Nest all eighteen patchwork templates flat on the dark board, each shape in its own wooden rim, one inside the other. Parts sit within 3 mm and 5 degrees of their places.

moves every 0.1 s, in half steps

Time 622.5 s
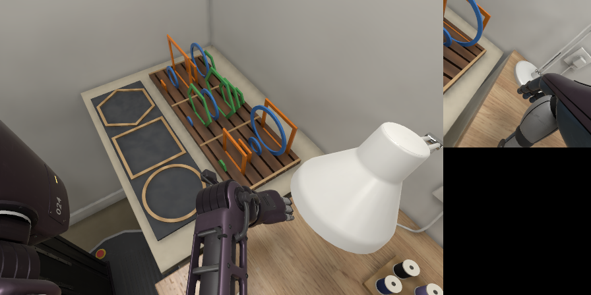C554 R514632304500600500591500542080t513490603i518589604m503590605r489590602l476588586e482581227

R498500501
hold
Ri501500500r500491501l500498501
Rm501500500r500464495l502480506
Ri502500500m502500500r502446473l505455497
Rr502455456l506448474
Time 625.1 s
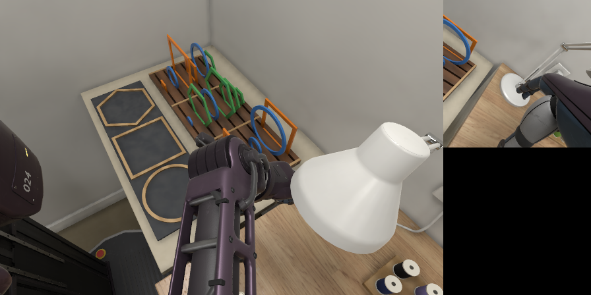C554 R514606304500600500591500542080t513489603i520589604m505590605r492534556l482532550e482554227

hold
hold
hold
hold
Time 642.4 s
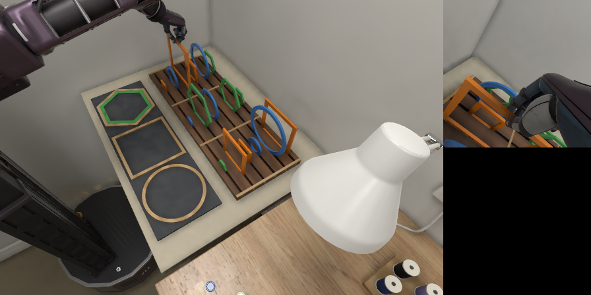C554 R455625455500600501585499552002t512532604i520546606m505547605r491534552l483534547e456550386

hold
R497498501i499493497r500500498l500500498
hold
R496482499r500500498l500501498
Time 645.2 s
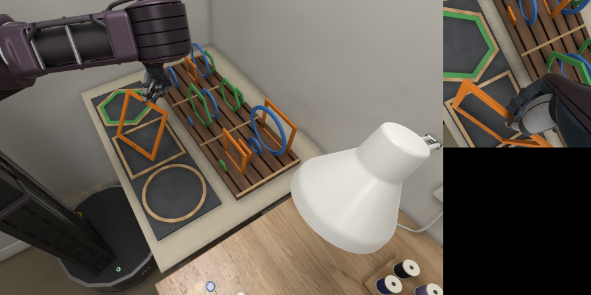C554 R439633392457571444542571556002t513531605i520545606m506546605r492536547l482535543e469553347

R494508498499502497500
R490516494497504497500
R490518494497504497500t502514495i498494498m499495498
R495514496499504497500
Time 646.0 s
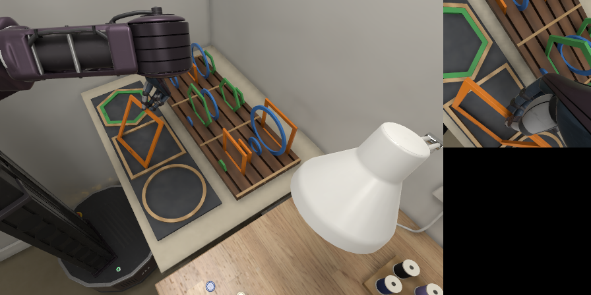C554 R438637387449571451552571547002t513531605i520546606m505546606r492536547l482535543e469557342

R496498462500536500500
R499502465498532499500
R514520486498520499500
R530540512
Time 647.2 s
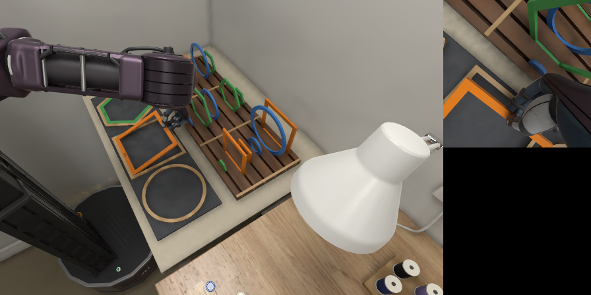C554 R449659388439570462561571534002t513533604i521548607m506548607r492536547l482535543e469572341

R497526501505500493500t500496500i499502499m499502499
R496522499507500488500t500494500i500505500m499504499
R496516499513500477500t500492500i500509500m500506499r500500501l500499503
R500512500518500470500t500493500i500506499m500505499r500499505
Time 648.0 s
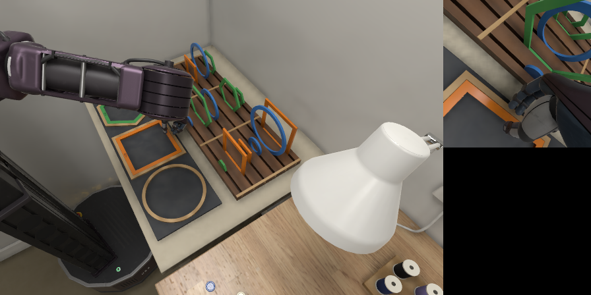C554 R450665388462589474577546544017t512525604i520554605m505554605r492535552l481533547e468576337

R491500496i500499500r500500502
R490500494501500498500
R491500495r500500502l500500501
R494500498l500500501
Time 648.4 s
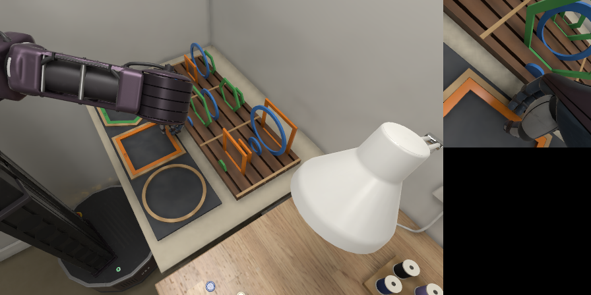C554 R449665388465591477579542545015t512526604i520553605m505554605r492535554l482533548e468577336

Rl500500501
Rr500499501l500500501
Rl500500501
R503484503501500498500
R514458508505500493500e502474488
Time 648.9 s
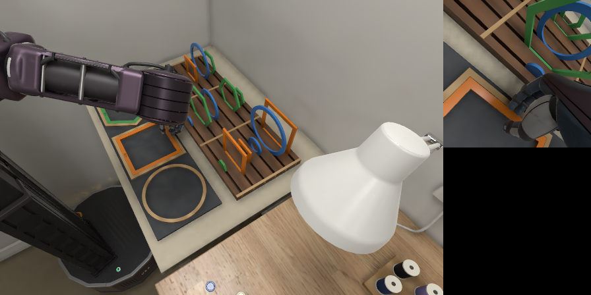C554 R449664388465591477579542545015t512526604i520553605m505554605r492534555l482533549e468576335

R528432511506500490500
R538414513508500486500
R549406513510498485500
R557406507511498483500
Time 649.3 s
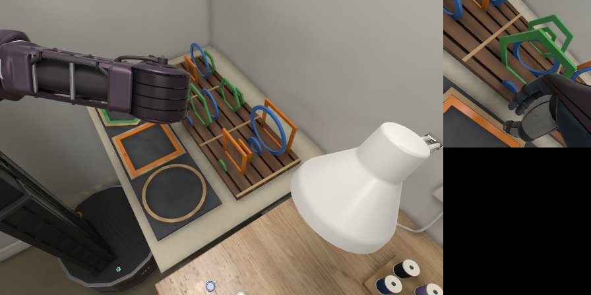C554 R456649390473595482582532548015t512526604i520553605m505554605r492534555l482533550e468568329

R566412502511498483500
R573420500510500485500
R581426497510500485500
R585434492510500485500
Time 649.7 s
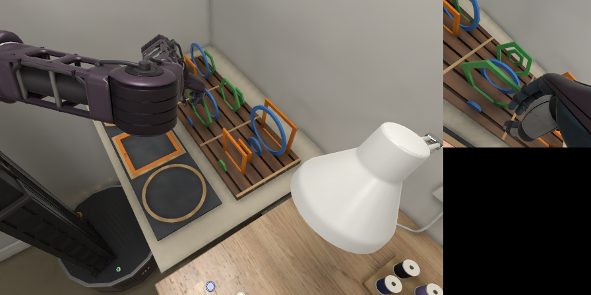C554 R471633390484598490584519550015t512526604i520553605m505554605r492534555l482533550e465563319

R589442485511498483500e481486456
R593450482511498483500e482488459
R598458480511500483500
R601466477510500485500
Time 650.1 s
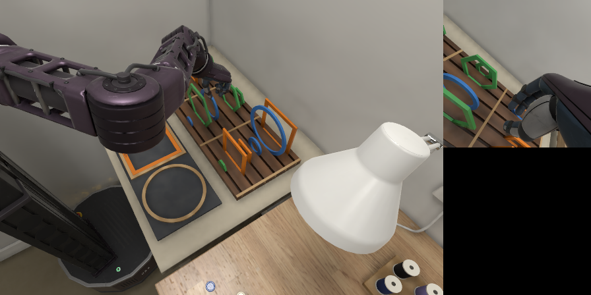C554 R491623387495600497585506552015t512526604i520553605m505554605r492534555l482533550e462560311

R602474475506500490500
R603482473
R603492472
R604504470
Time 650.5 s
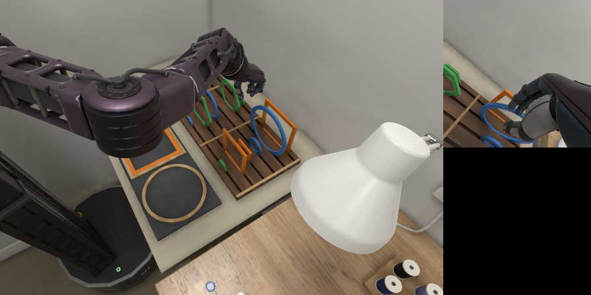C554 R512619381499600500585501552015t512526604i520553605m505554605r492534555l482533550e462560311

R590514473
R566522479
R537520489e507500520
R515510495
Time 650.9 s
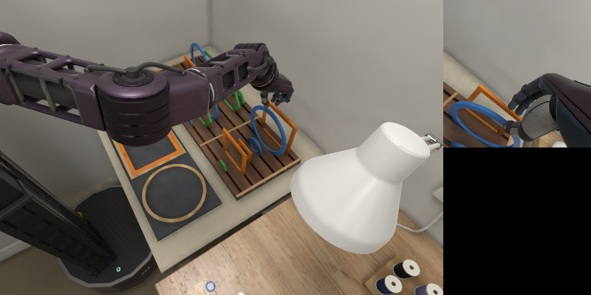C554 R526622377499600500585501552015t512526604i520553605m505554605r492534555l482533550e464561315

R502502501
R496500500501500498500
hold
hold
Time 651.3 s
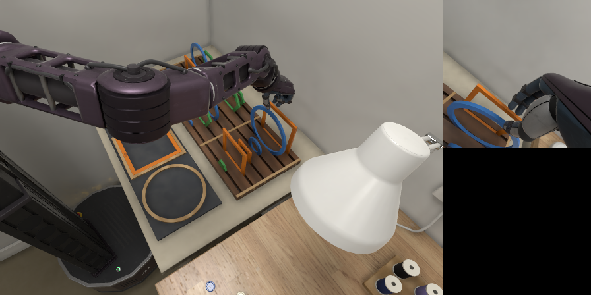C554 R527623377500600500585500552015t512526604i520553605m505554605r492534555l482533550e464561316

R497524501
R497546501t500505500i500495500m500495500
R497544501
R497526501i500494500m500495500
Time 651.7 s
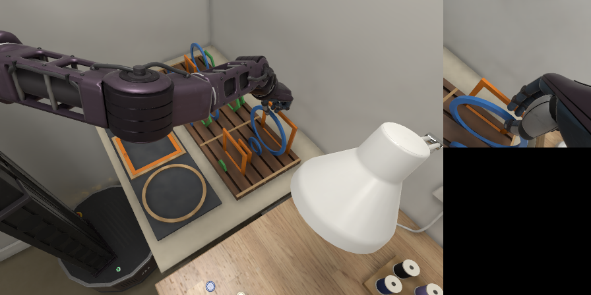C554 R527630377500600500585500552009t512529605i520550606m505551605r492534555l482533550e465563317

R497510501t500505500i500494500m500495500
Rt500504500i500494500m500495500
Rt500499500i500498500m500495500
Rt500504499i499497499m500499499
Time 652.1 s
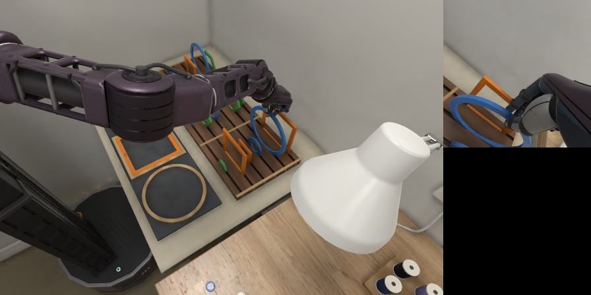C554 R527631377500600500585500552004t512530605i520546606m505546606r492534555l482533550e465563318

R497496501t501509497i499496498m500498498r500500499
R497488501t502515495i499494497m500497497r500500497l500500498
R496470500t502515495i499493497m500495497l501500498
R496458500
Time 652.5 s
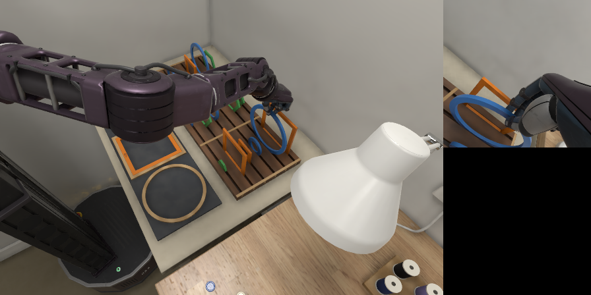C554 R527629377500600500585500552002t513531605i521546606m505546605r492534553l482533548e465562317

R496466500t501513496r500500498l501501498
Rr500500498l500500498
Rr500500498
Rr500500498l500500498
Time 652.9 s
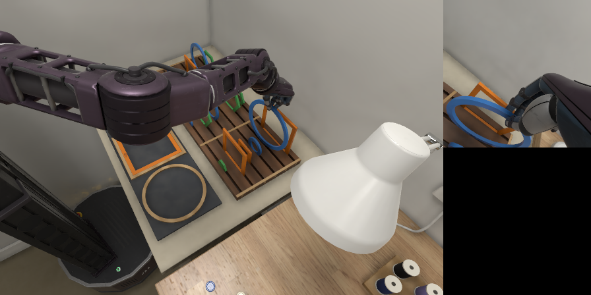C554 R527625377500600500585500552002t512532605i521545606m505547605r492534551l482533546e464562316

hold
R497498501r500500498l500501498
hold
hold
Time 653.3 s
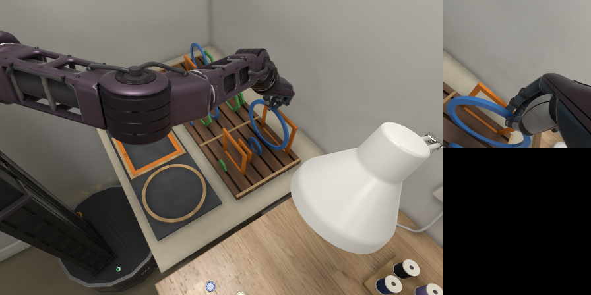C554 R527625377500600500585500552002t512532605i521545606m505547605r492534549l482534544e464561316

Rt502513495i497493497r500501499l500501499
hold
hold
hold
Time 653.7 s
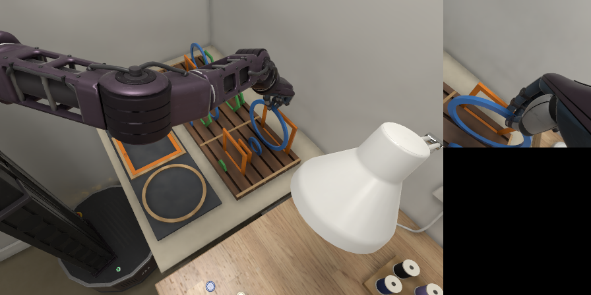C554 R527625377500600500585500552002t512532604i520546606m505547605r492534548l482535543e464562316

Rr499501499
hold
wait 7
R494468500
R491436496
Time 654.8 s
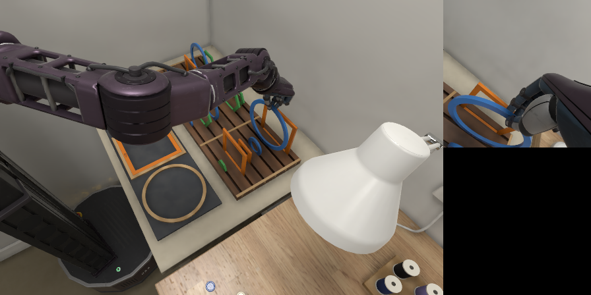C554 R527623377500600500585500552002t512532604i520546606m505547605r491535547l482535543e464561315

R476410489
R463402479
R443404469497500503500
R429420462495500509500
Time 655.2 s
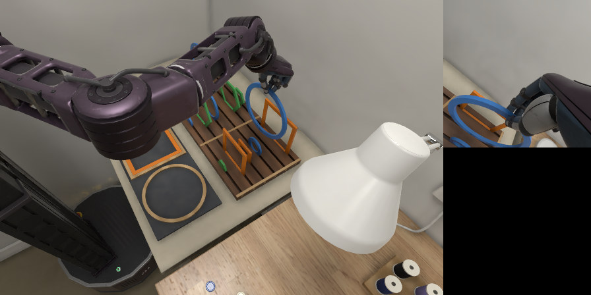C554 R521605373500600500585500552002t512532604i520546606m505547605r491535547l482535543e460559307

R416442452489500517500
R407464447484500524500e472516457
R403486445483500528500e472520461
R401502444482500530500
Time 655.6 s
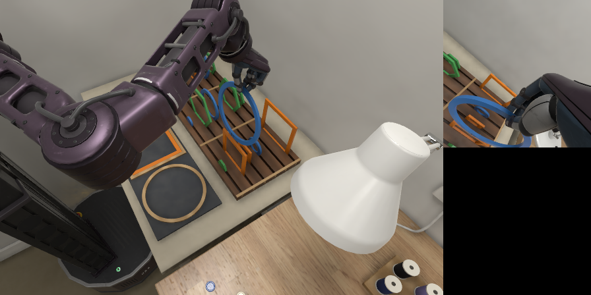C554 R503597362487599492584516551002t512532604i520546606m505547605r491535547l482535543e454561298

R403518445481500531500
R403532447481500531500
R398552443479500533500e451380470
R391564438475498536500e452366479
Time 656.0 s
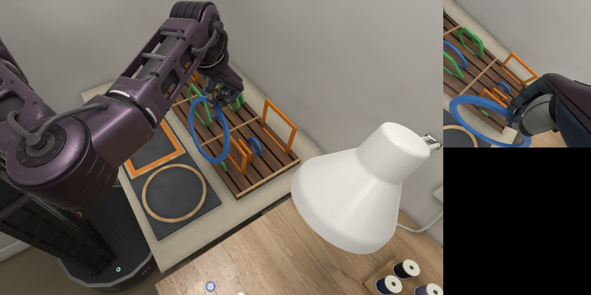C554 R488602354471595485581532549002t512532604i520546606m505547605r491535547l482535543e448559291

R385576438470496538500e464360494
R380588445467494541500e484376513
R388612456466492545500
R414622469471494542500
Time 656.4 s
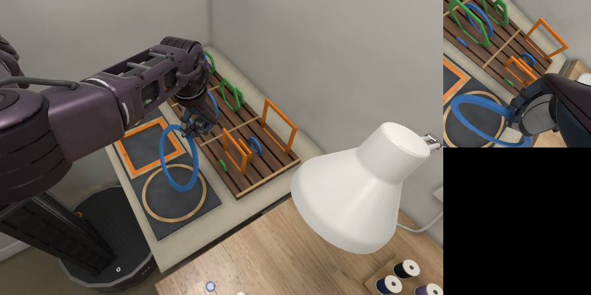C554 R474613344456586475574551544002t512532604i520546606m505547605r491535547l482535543e444545290

R456608481481498531500
R487582490488500519500
R493550495491500512500i499493498r500501500
hold
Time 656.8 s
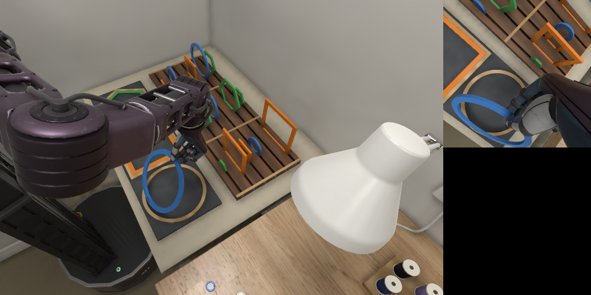C554 R465633340440572463561570538002t512532604i520546606m505547605r491535547l482535543e450555294

hold
hold
hold
hold
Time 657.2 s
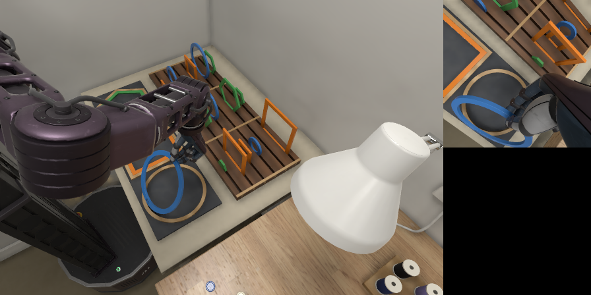C554 R465633340440571463560571537002t513532604i520546606m505547605r491536547l482535543e450555294

hold
R501500503
hold
hold
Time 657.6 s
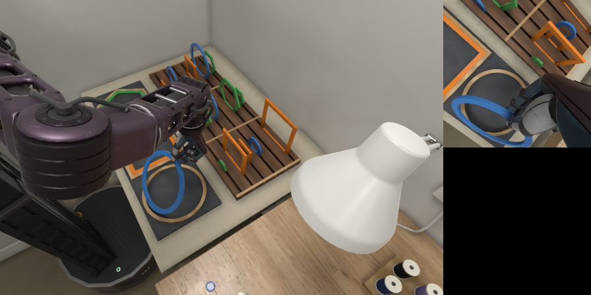C554 R465634340440571463560571537002t513532604i520546606m505547605r491536547l482535543e450556294

hold
R502514501500508500500
R504528501500514500500
R504532501500512500500
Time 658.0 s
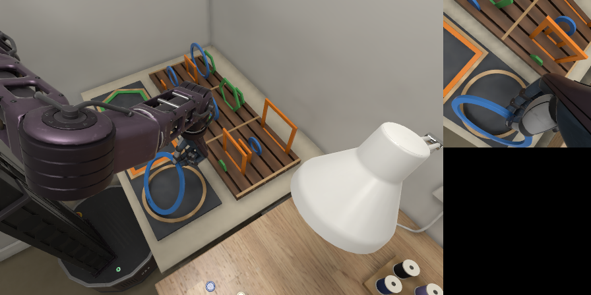C554 R466636340438571465562571534002t513532604i520546606m505547605r491536547l482535543e451557294

R503528503
R513534511
R527546519
R532554523
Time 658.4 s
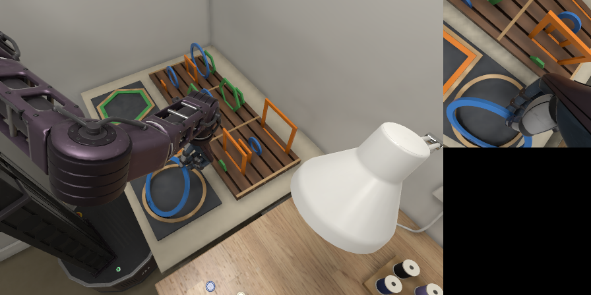C554 R470645342437571467562571533002t513532604i520546606m505547605r491536547l482535543e453565296

R529554520
R521554517
R516552513
R511550511
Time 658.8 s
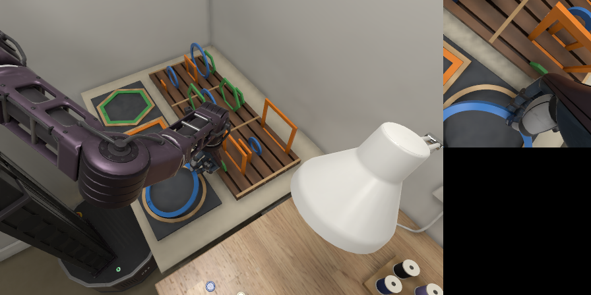C554 R474654345437570467562571533002t513533604i521547606m506548606r491536547l482535543e454578300

R508546507t502508497i499494498m499494498
R504540506t501503499i499497499m500498499
R501532503t500498500i500500499m500500499
R499520502503500493500t500496500i499502499m500502499
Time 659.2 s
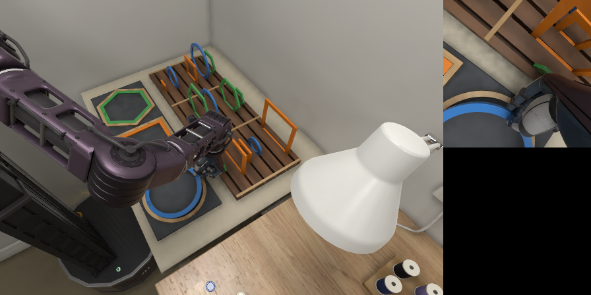C554 R475663346437571467563571533005t513532604i521549607m506550606r491536547l482535543e454585303

R497510501507500488500t500494501i500504500m500504499
R498504499511500476500t500493500i500507499m500505499r500500501l500498502
R498502499516500470500t500494500i499505499r500498505l500499502
R499500502518500464500t500498500i499502499m500501500r500499504l500498505
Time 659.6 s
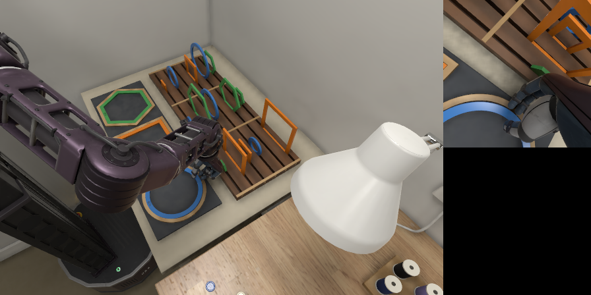C554 R476665346450582473573557538017t513525604i520555605m506555605r491535550l482534545e453580300

R499500504518500466500i499499500m500499500
R497500503513500477500r500498503l500500503
R496500500509500488500r500498503l501500501
R491500496r500499503l501500501
